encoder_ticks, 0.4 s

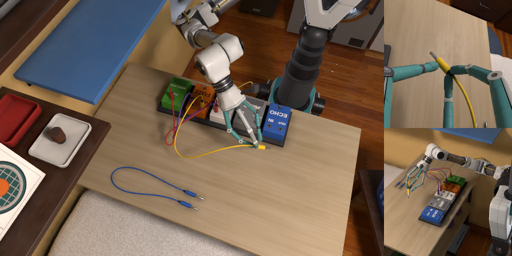R joints 57 44 -38 110 81 -77 69, 668 -98 943, 30 62 -72, 93 -36 7, 17, tips 0 -25 200, 8 6 201, -7 5 201. Torso joints 282. Base. Camera 1208 -74 1842, -49 -21 -84, -37 93 -2
2694,2544,1615,3297,2967,1175,2837,17,0,-25,200,8,6,201,-7,5,201,282,0,0,2048

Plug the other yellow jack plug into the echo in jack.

2684,2593,1620,3405,3000,1169,2514,1,0,-25,200,-1,5,198,3,4,197,282,0,0,2048
